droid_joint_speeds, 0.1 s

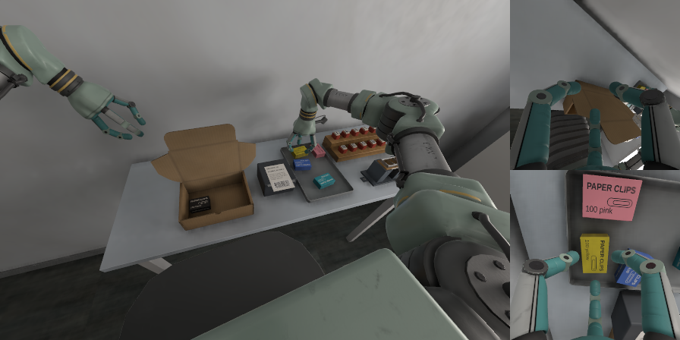R joints 89 49 -99 68 -117 98 19, 576 -416 50, 0 0 -100, -87 50 0, 56, tips 0 -36 147, 32 18 147, -32 19 147. L joints 97 27 -78 52 -108 114 -42, 639 162 239, 0 -45 -89, 83 -49 25, 50, tips 0 33 147, 29 -16 147, -28 -16 147. Torso joints 313. Base. Head -20 48. Camera 101 -28 545, 62 -23 -75, -35 -94 0

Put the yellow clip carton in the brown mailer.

[-0.09, -0.02, 0.02, -0.05, 0.01, -0.09, 0.01, 0.63, 0.000, 0.010, -0.005, -0.015, -0.006, -0.007, 0.015, -0.011, -0.007, 0.00, 0.00, 0.00, 0.01, 0.00, 0.00, 0.01, 0.65, 0.000, 0.000, 0.000, 0.000, 0.000, 0.000, 0.000, 0.000, 0.000, 0.000, 0.000, 0.000, 0.00, 0.00, 0.00]
